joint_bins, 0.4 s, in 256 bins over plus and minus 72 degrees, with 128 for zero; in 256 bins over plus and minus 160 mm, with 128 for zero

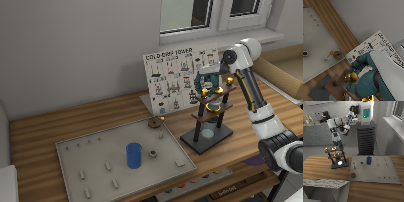R joints 42 27 95 37 -100 -10, 568 -349 276, -1 0 -100, 95 30 -1, 21, tips 14 29 124, 24 65 125, 6 65 125, -10 41 58, -21 41 53. Torso joints 372. Base. Camera 12 274 825, 66 -45 -60, -54 -84 4

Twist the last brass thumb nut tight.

131 102 123 54 123 179 15 128 129 128 128 127 128 128 128 128 128 129 127 128 128 128 128 128 128 128
